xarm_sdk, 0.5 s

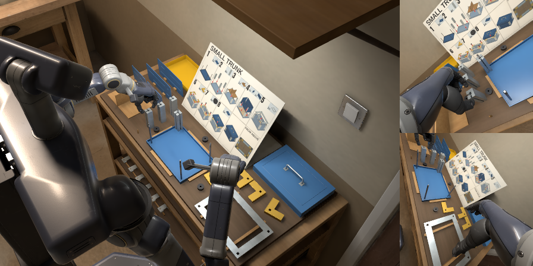R 422 -148 217, 0 0 -100, 77 64 0, 96, tips 15 -12 123, 21 106 124, 4 106 125, -13 107 122, -28 104 102. L 433 338 126, 0 0 -100, -100 0 0, 21, tips 15 -22 124, 15 -72 125, 7 -43 74, -10 -40 66, -21 -39 59. Base. Camera -33 -646 1222, 38 53 -76, 81 -59 0
right.set_servo_cartesian([422.0, -147.7, 216.8, -180.0, 0.0, 130.0])
right.set_gripper_position(850)
right.move_thumb(15.0, -12.0, 123.1)
right.move_index(21.1, 105.7, 124.2)
right.move_middle(4.0, 106.3, 125.3)
right.move_ring(-12.5, 106.7, 121.6)
right.move_little(-28.1, 104.4, 102.2)
left.set_servo_cartesian([433.2, 337.6, 125.9, -179.8, 0.1, -90.2])
left.set_gripper_position(182)
left.move_thumb(15.1, -21.9, 124.1)
left.move_index(15.4, -71.5, 125.5)
left.move_middle(6.7, -43.5, 74.3)
left.move_ring(-9.8, -40.1, 65.7)
left.move_little(-21.5, -39.2, 59.2)
base.move(0.0, 0.0, 0.0)

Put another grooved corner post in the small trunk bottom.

right.set_servo_cartesian([422.2, -147.8, 216.7, -179.9, 0.0, 130.0])
right.move_ring(-12.6, 106.7, 121.6)
left.set_servo_cartesian([433.0, 337.9, 105.2, -179.8, 0.1, -90.1])
left.set_gripper_position(186)
left.move_thumb(15.0, -21.2, 124.1)
left.move_index(15.3, -71.4, 125.4)
left.move_middle(6.7, -43.5, 74.5)
left.move_ring(-9.9, -40.1, 65.7)
left.move_little(-21.1, -39.8, 58.5)
